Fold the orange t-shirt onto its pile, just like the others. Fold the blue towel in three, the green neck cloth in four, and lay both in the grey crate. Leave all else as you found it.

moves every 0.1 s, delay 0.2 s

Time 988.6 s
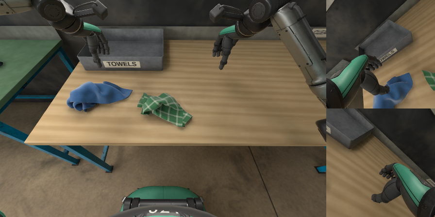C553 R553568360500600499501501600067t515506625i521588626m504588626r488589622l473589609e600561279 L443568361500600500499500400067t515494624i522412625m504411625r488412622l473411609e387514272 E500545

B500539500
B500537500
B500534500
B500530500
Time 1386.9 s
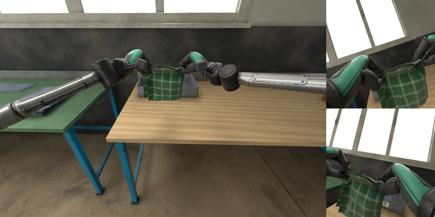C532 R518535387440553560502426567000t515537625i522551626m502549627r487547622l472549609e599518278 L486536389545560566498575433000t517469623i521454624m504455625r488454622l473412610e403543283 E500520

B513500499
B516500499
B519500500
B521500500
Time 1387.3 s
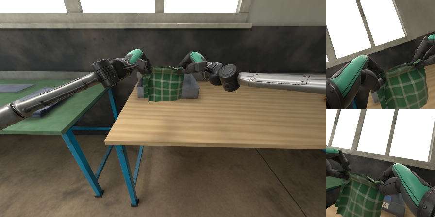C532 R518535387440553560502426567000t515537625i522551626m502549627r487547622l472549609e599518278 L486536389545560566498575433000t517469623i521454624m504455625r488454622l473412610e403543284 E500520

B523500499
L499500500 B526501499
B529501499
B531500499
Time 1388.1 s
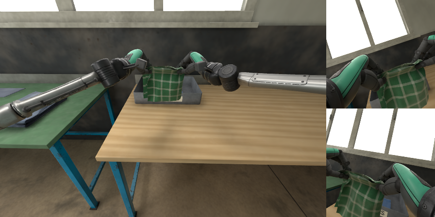C532 R518535387440553560502426567000t515537625i522551626m502549627r487547622l472549609e599518276 L486536389545560566498574433000t517469623i521454624m504455625r488454622l473412610e403543281 E500520

B537501499
B538501499
B538500499
B538500499
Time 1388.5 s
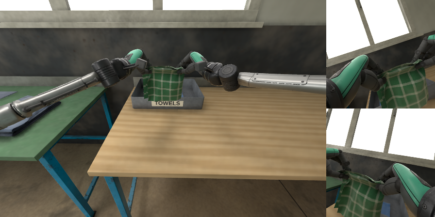C532 R518535387440553560502426567000t515537625i522551626m502549627r487547622l472549609e599518275 L486536389545560566498575433000t517469623i521454624m504455625r488454622l473412610e403543281 E500520

B538500499
B538500499
B537500499
B536501499
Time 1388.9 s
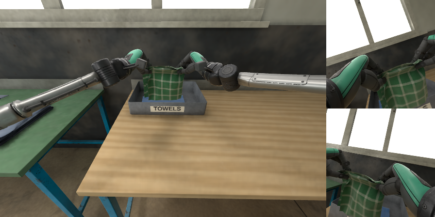C532 R518535387440553560502426567000t515537625i522551626m502549627r487547622l472549609e599518275 L486536389545560566498574433000t517469623i521454624m504455625r488454622l473412610e403543281 E500520

B534501499
B533500499
B531500499
B530500499
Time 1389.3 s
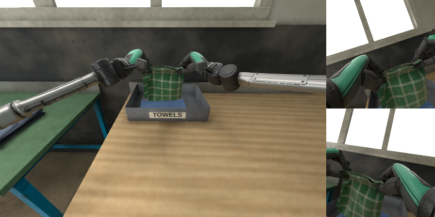C532 R518535387440553560502426567000t515537625i522551626m502549627r487547622l472549609e599518276 L486536389545560566498574433000t517469623i521454624m504455625r488454622l473412610e403543281 E500520

B528500499
B525500499
B522500499
B520500500
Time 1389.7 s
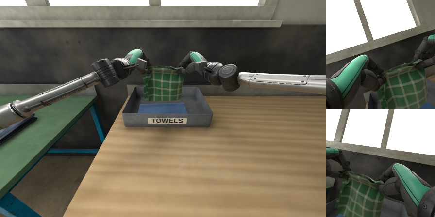C532 R518535387440553560502426567000t515537625i522551626m502549627r487547622l472549609e599518276 L486536388545560566498574433000t517469623i521454624m504455625r488454622l473412610e403543282 E500520

B517500500
B514500499
B512500499
B509500500
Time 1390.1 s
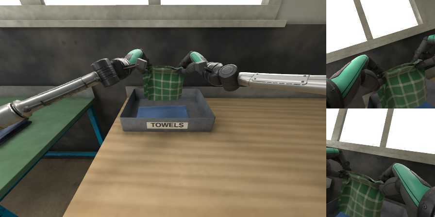C532 R518535387440553560502426567000t515537625i522551626m502549627r487547622l472549609e599518277 L486536389545560566498574433000t517469623i521454624m504455625r488454622l473412610e403543282 E500520

B505500500
hold
hold
hold
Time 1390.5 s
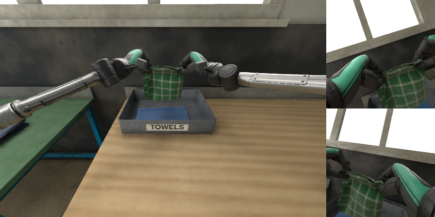C532 R518535387440553560502426567000t515537625i522551626m502549627r487547622l472549609e599518277 L486536388545560566498574433000t517469623i521454624m504455625r488454622l473412610e403543283 E500520

hold
hold
hold
hold
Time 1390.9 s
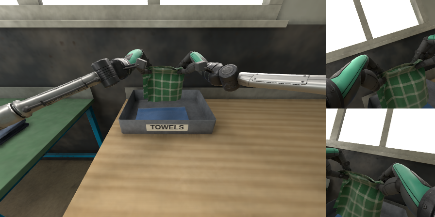C532 R518535387440553560502426567000t515537625i522551626m502549627r487547622l472549609e599518277 L486536389545560566498574433000t517469623i521454624m504455625r488454622l473412610e403543283 E500520

hold
L500499499
L500500500
hold
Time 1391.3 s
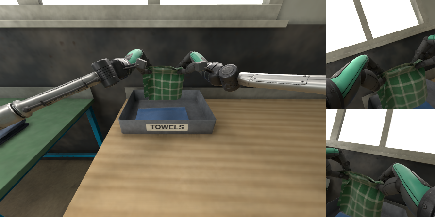C532 R518535387440553560502426567000t515537625i522551626m502549627r487547622l472549609e599518278 L486535389545560566498574433000t517469623i521454624m504455625r488454622l473412610e403543283 E500520

hold
hold
hold
hold
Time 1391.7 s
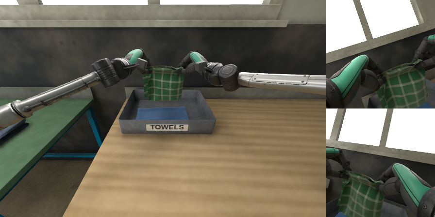C532 R518535387440553560502426567000t515537625i522551626m502549627r487547622l472549609e599518277 L486536389545560566498574433000t517469623i521454624m504455625r488454622l473412610e403543283 E500520

hold
hold
hold
hold
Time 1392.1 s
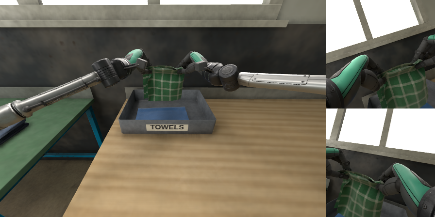C532 R518535387440553560502426567000t515537625i522551626m502549627r487547622l472549609e599518277 L486536389545560566498574433000t517469623i521454624m504455625r488454622l473412610e403543283 E500520

hold
hold
hold
hold
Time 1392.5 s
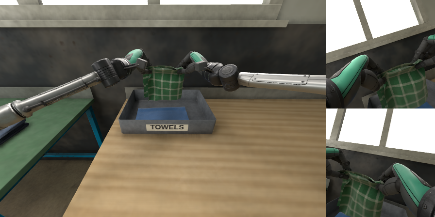C532 R518535387440553560502426567000t515537625i522551626m502549627r487547622l472549609e599518277 L486536389545560566498574433000t517469623i521454624m504455625r488454622l473412610e403543283 E500520

hold
R499500504 L499500504
R499500510501500500500 L499500509501499500500
R499501513501500499500e490500508 L499501513
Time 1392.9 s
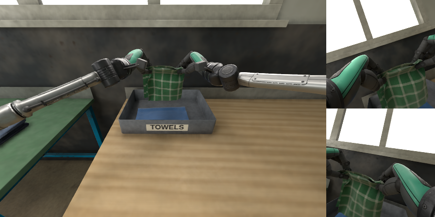C532 R518535388440553560502426567000t515537625i522551626m502549627r487547622l472549609e599518278 L486536389545560566498574433000t517469623i521454624m504455625r488454622l473412610e403543284 E500520

R499501515501501499500 L499502515501499501500
R498501515502501499500 L499501516502499501500
R498502516502500499500 L498502516502499501500
R498503517502500499500 L499503517502499501500
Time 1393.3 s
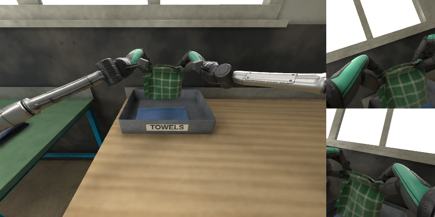C532 R517535394441552562502425566000t515537625i522551626m502549627r487547622l472549609e595519280 L486536395543560568499575434000t517469623i521454624m504455625r488454622l473412610e406543285 E500520

R498503518502501499500 L499503518502499500500
R499504518502501499500 L499504518502499500500
R498504517502501500500 L499504517502498501500
R498505517502501499500 L499505517502498501500
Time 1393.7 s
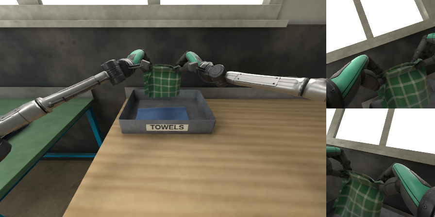C532 R517536401442552563501423564000t515537625i522551626m502549627r487547622l472549609e590524285 L485537403542558570499577436000t517469623i521454624m504455625r488454622l473412610e411544288 E500520

R498506517502501499500 L499505516502499500500
R498507516502501499500 L499507516502499500500
R498509515502501499500 L499509516
R498511514502501500500 L499511515502499500500
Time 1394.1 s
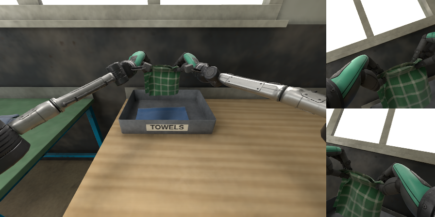C532 R516539409444551565500421562000t515537625i522551626m502549627r487547622l472549609e584532289 L485540410540557572499579438000t517469623i521454624m504455625r488454622l473412610e418545291 E500520

R498512514502501500500 L499511514
R498513513502501499500 L500514513502500501500
R499516513501502499500 L500514512
R500516512501502500500 L499515511501499500500
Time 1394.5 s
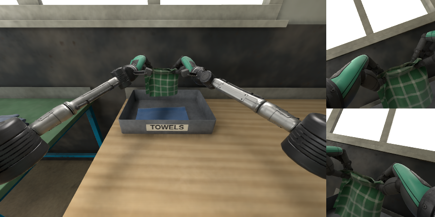C532 R515544416445550567500420560000t515537625i522551626m502549627r487547622l472549609e575545292 L484545417539555574499580440000t517469623i521454624m504455625r488454622l473412610e425548293 E500520

R500515510 L499514510501499500500
R500515508501501500500 L500514508
R500512508502501499500 L500513507501499500500
R501510507 L499512507502499500500
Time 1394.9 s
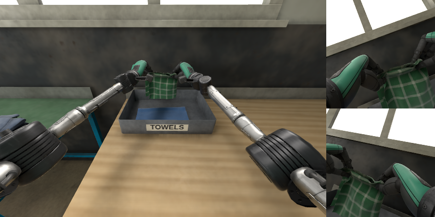C532 R515552421446549569501419559000t515537625i522551626m502549627r487547622l472549609e558556293 L484552422539554575499581441000t517469623i521454624m504455625r488454622l473412610e435552294 E500520

R498510504 L499511505
R498506502 L500507502
L500501500
hold
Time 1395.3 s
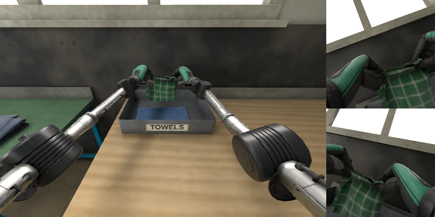C532 R515556423447549569500418558000t515537625i522551626m502549627r487547622l472549609e552552294 L484557425538553576499582443000t517469623i521454624m504455625r488454622l473412610e441554294 E500520

hold
hold
L500500500
hold
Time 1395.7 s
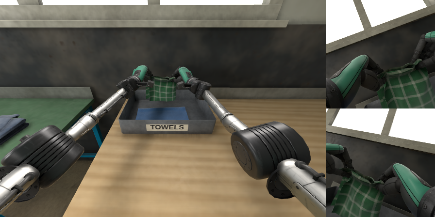C532 R515556424447548570501418557000t515537625i522551626m502549627r487547622l472549609e550551294 L484557425538553576500582443000t517469623i521454624m504455625r488454622l473412610e441554294 E500520

R501498500
hold
hold
hold
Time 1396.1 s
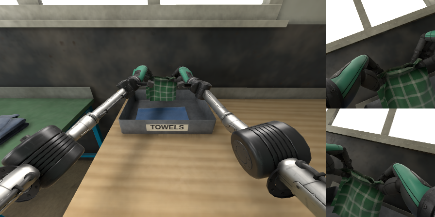C532 R515556424447549570501418557000t515537625i522551626m502549627r487547622l472549609e551550294 L484557425538553576500582443000t517469623i521454624m504455625r488454622l473412610e442554294 E500520

hold
hold
R499503499 L500503500
R499507499 L500506500499500500500
R500509499499501500500 L500509499
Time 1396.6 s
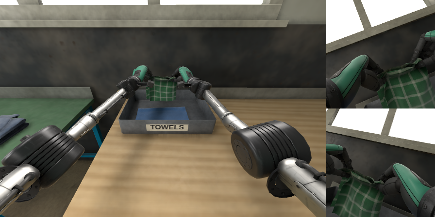C532 R515556424447549570501418557000t515537625i522551626m502549626r487547622l472549609e550550294 L484557425538553576500582443000t517469623i521454624m504455625r488454622l473412610e442554294 E500520

R500509500 L499509499499500500500
R500511499499500500500 L500510499
R499509499e497491501 L500509499499500500500
R500510499499500500500 L500510499
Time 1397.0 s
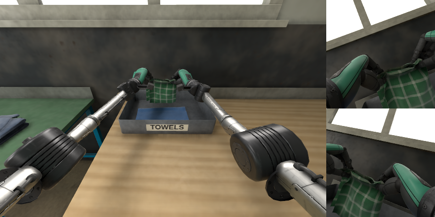C532 R515560424448549570501419558000t515537625i522551626m502549626r487547622l472549609e550551294 L484560425538554575500581442000t517469623i521454624m504455625r488454622l473412610e442556294 E500520

R500509499498500500500 L499510499498500500500
R501508498498500499500e501505499 L500508499498501500500
R501507498497500499500e504510498 L500506498497501500500
R503505498496501500500e509515497 L501504497496500500500
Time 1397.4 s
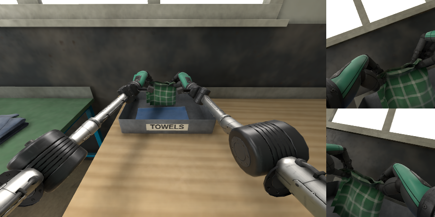C532 R515564423448550569501420560000t515537625i522551626m502549626r487547622l472549609e549549294 L484565424538555574500580440000t517469623i521454624m504455625r488454622l473412610e443557294 E500520

R502506497494501500500e515519497 L500505496495500500500
R500503495494500500500e521515497 L501503495494500500500
R499503493494500501500 L499506493493500500500
R498501491494500501500 L500503491493500500500
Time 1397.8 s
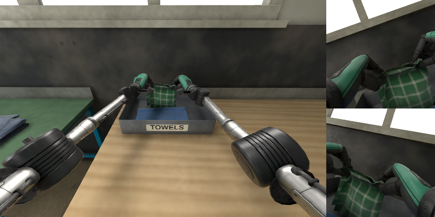C532 R516567422449555566501424565000t515537625i522551626m502549627r487547622l472549609e553556293 L484568423539559571499577436000t517469623i521454624m504455625r488454622l473412610e440556294 E500520

R498503489494500500500 L500505490493500500500e481482500
R495502489494499500500 L500504490493501500500e484481500
R499506490493499500500 L499504490493500501500e487483500
R501507490493499500500 L501504490493500501500e489483499
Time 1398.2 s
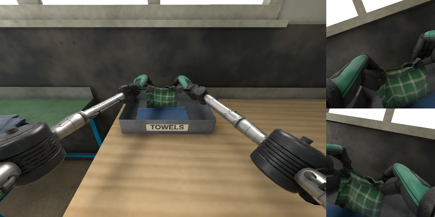C532 R514568419448560561501430571000t515537625i522551626m502549627r487547622l472549609e565555293 L484570420539566564500570428000t517469623i521454624m504455625r488454622l473412610e432550294 E500520

R504508489492500500500 L500505489493500500500e490482499
R503508489492501500500 L501506489493501500500e492482499
R503506491492501499500 L500505490493501500500e495481500
R502508491492500498500 L501507490492500501500e497483500
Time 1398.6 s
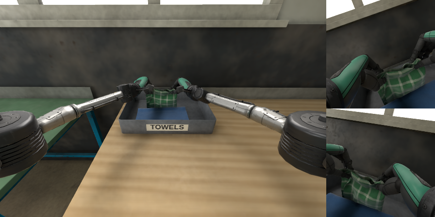C532 R514572414447566553501437578000t515537625i522551626m502549627r487547622l472549609e572542293 L484573415538573557500562422000t517469623i521454624m504455625r488454622l473412610e427543294 E500520

R501508491492500498500 L500508490492500501500e498483500
R501508491492501498500 L500509490492500501500
R500507491493501499500 L500508490492500501500
R500508490493501499500 L500508490492500501500
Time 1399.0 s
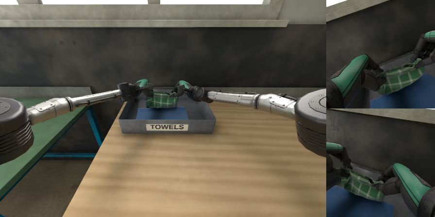C532 R515576409449572546501447585000t515537625i522551626m502549627r487547622l472549609e573532293 L484576411538579549499553415000t517469623i521454624m504455625r488454622l473412610e425536294 E500520

R500510490492501498500 L500509490493500501500
R500509491492500498500 L500509490493500501500
R500509491493500498500 L499509490492500500500e499494499
R500509491493501498500 L501509490492500500500e497500499
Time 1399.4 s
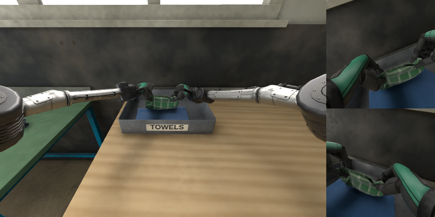C532 R515580405450578538502457590000t515537625i522551626m502549627r487547622l472549609e570525293 L484581406537584540499543410000t517469623i521454624m504455625r488454622l473412610e426530293 E500520

R500508491493501498500 L500509491493500501500e497502499
R500508491493500498500 L500509491493499502500e498502499
R500508491493500498500 L500508491493499501500e497502499
R500509491493501499500 L500509490493500501500
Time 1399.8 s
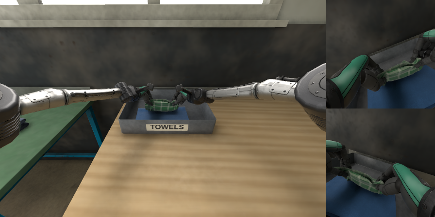C532 R515585400453583529501468595000t515537625i522551626m502549627r487547622l472549609e567520292 L484586402536589529499532405000t517469623i521454624m504455625r488454622l473412610e425529293 E500520

R500508491493501499500 L500508491493500501500
R500507492493500498500 L500507492494500501500
R501508491494500498500 L500508491494500501500
R501506494496501498500 L500506493495500501500
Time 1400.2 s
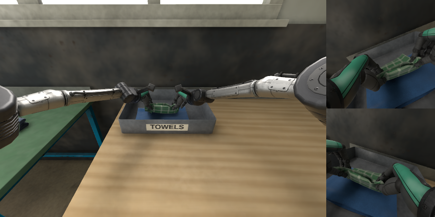C532 R515588397453586521501476597000t515537625i522551626m502549627r487547622l472549609e566518292 L484589398535591521499523403000t517469623i521454624m504455625r488454622l473412610e424530293 E500520

hold
R500500499499500500500
hold
hold
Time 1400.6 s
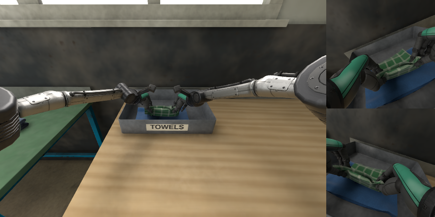C532 R515591394456588516502483598000t515537625i522551626m502549627r487547622l472549609e566518292 L484592395533593515499516401000t517469623i521454624m504455625r488454622l473412610e424530293 E500520

hold
R500500499 L499500499
R500502498498500499500 L499502497499500500500
R500503496497500499500 L500503496497500500500
R500503496497500499500 L500503496497500501500
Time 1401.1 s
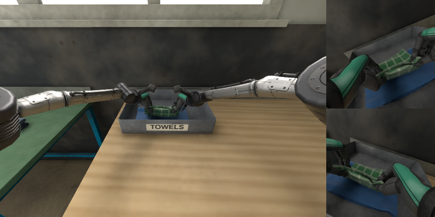C532 R515591394455588515501483599000t515537625i522551626m502549627r487547622l472549609e566518292 L484592395533593515499516401000t517469623i521454624m504455625r488454622l473412610e424531293 E500520

R501503496 L500503496498500501500
R501503496498500499500 L500503496498500501500
R500503496498500499500 L500503496497500501500
R500503496498500499500 L500503496
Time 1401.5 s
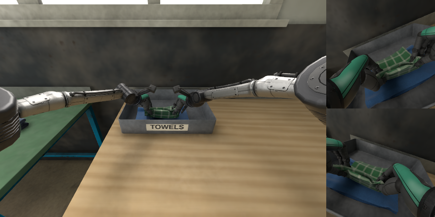C532 R515593392456589512501487599000t515537625i522551626m502549627r487547622l472549609e566518292 L484594393533594512499513401000t517469623i521454624m504455625r488454622l473412610e424531293 E500520

R500504496497500499500 L499503496498500500500
R500503496497501499500 L499503496497500501500
R500503496498500498500 L500504496
R501503496498500498500 L500503496498500501500
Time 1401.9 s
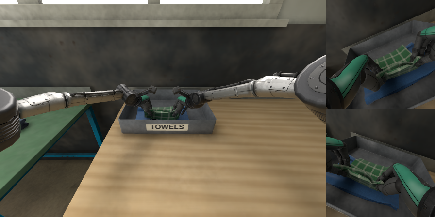C532 R514595390457590509501491600000t515537625i522551626m502549627r487547622l472549609e566518292 L484595391532594508499509400000t517469623i521454624m504455625r488454622l473412610e424531293 E500520

R500504496498500499500 L500503495498500501500
R500504496498500499500e504503500 L500503496498500501500
R500504495498500499500 L499503496498500500500
R501503495497500499500 L500504496497500500500
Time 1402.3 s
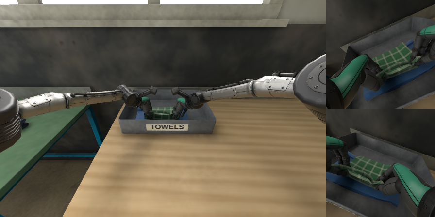C532 R514596389459591506501494600000t515537625i522551626m502549627r487547622l472549609e565518292 L484597389530595505499506400000t517469623i521454624m504455625r488454622l473412610e424531293 E500520

R501503496497500498500 L500503496498500501500
R500503497 L500503496498500501500
R500502497
hold
